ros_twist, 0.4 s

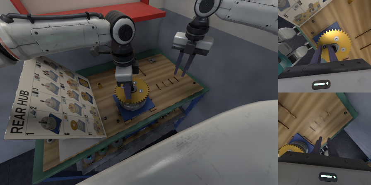R 409 -364 173, 0 0 -100, -76 -65 0, 24. L 409 -98 145, 0 0 -100, 94 -35 0, 26. Base. Head -24 52. Camera 139 -30 501, 57 -25 -79, -40 -92 0

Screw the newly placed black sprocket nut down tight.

right_twist: {linear: {x: 0.000, y: 0.000, z: 0.000}, angular: {x: 0.00, y: 0.00, z: 0.00}}
right_gripper: {position: 0.024}
left_twist: {linear: {x: -0.001, y: 0.001, z: -0.001}, angular: {x: 0.00, y: -0.01, z: 2.06}}
left_gripper: {position: 0.026}
cmd_vel: {linear: {x: 0.000, y: 0.000}, angular: {z: 0.000}}
head: {pan: 0.00, tilt: 0.00}
